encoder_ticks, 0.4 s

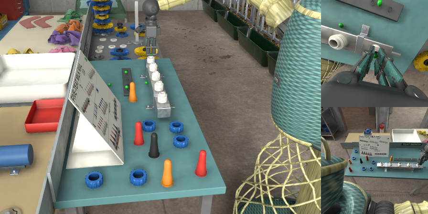R joints 138 70 31 101 -77 -75 13, 669 -574 121, 0 0 -100, 13 -99 0, 12. Torso joints 619. Base. Camera 638 1053 717, -1 -87 -50, -100 1 2
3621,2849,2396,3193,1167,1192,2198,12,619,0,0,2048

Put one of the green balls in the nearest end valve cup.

3621,2849,2396,3191,1167,1192,2197,34,619,0,0,2048
